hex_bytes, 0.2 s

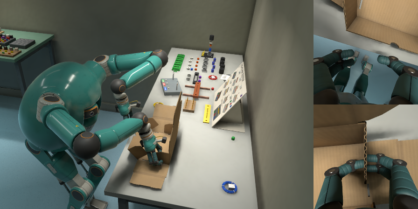R 47 936 987, 41 90 -14, -26 -3 -96, 0, tips 0 -8 129, 12 7 131, -12 7 127. L -108 881 1191, 21 98 3, 3 3 -100, 49, tips 0 34 130, 12 -32 131, -12 -32 131. Base. Camera 943, 2 53 85, 100 -3 0

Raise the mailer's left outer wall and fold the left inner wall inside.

7EF8117FE85E7BF7BAFF18008008008008008008008008008008008008008008009C5800800800800800800800800800800800800
